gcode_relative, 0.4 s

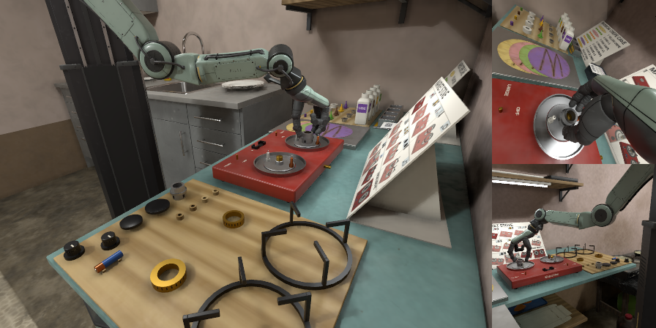R 261 661 98, -2 0 -100, -13 99 0, 44, tips 20 24 148, 31 88 150, 8 88 150, -13 48 79. Base. Camera 1005 258 373, -88 21 -43, 26 97 -4

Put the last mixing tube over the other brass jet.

G91 G1 X8.2 Y-29.2 Z28.5 A0.1 B0.0 C0.5 S50.3
M100 (thumb) 0.2 -2.9 0.0
M100 (index) -0.1 2.6 0.8
M100 (middle) 0.0 3.2 0.1
